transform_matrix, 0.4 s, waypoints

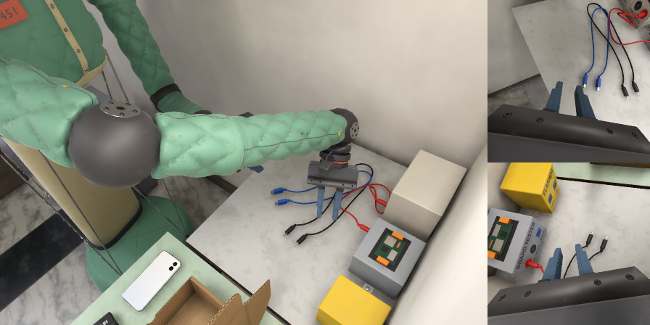R 833 99 91, 18 -55 -82, -95 -31 0, 26. L 601 158 88, 41 41 -82, 71 -71 0, 24. Base. Camera 953 -365 810, -40 53 -75, 85 52 -9
right matrix: 0.254 -0.950 0.183 0.833 -0.777 -0.313 -0.547 0.099 0.576 -0.003 -0.817 0.091; gripper: 0.026
left matrix: 0.579 0.707 0.405 0.601 0.579 -0.707 0.406 0.158 0.574 0.000 -0.819 0.088; gripper: 0.024
base: 0.000 0.000 0.000

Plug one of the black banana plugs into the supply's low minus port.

right matrix: -0.158 -0.981 -0.111 0.804 -0.799 0.193 -0.569 0.084 0.580 -0.001 -0.815 0.057
left matrix: 0.579 0.707 0.406 0.601 0.579 -0.707 0.406 0.158 0.574 0.000 -0.819 0.088
